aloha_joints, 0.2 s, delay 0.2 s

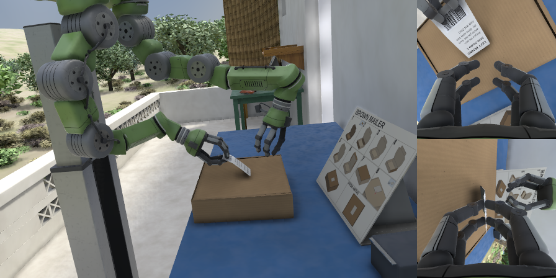R joints -66 -43 44 89 -33 -82 101, 387 12 153, 85 0 -52, 52 0 85, 0, tips 18 -8 145, 18 3 143, -18 4 144, -18 -7 144. L joints -19 35 36 15 57 -135 -55, 528 14 162, -36 0 -93, 54 82 -21, 24, tips 18 21 146, 18 -20 147, -18 -20 147, -18 20 146. Torso joints 825. Base. Camera 500 -1163 544, -14 95 -26, 99 11 -12
[-0.327, 0.609, 0.629, 0.264, 1.000, -2.354, -0.966, 0.19, 0.018, 0.021, 0.146, 0.018, -0.020, 0.147, -0.018, -0.020, 0.147, -0.018, 0.020, 0.146, -1.158, -0.755, 0.766, 1.553, -0.576, -1.438, 1.766, 0.00, 0.018, -0.008, 0.145, 0.018, 0.003, 0.143, -0.018, 0.004, 0.144, -0.018, -0.007, 0.144, 0.825, 0.000, 0.000, 0.000]

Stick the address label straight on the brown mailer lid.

[-0.332, 0.576, 0.696, 0.233, 0.982, -2.332, -0.691, 0.20, 0.018, 0.020, 0.146, 0.018, -0.020, 0.147, -0.018, -0.020, 0.147, -0.018, 0.021, 0.147, -1.114, -0.742, 0.772, 1.550, -0.581, -1.403, 1.712, 0.00, 0.018, 0.000, 0.141, 0.018, -0.008, 0.137, -0.018, -0.010, 0.137, -0.018, 0.004, 0.139, 0.821, 0.000, 0.000, 0.000]
